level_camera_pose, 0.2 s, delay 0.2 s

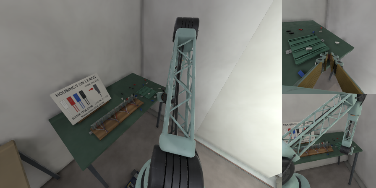R 195 793 931, -10 57 81, 99 0 12, 10. Camera 820, 0 65 76, 100 0 0
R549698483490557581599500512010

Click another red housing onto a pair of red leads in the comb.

R547692482489559580599499514000
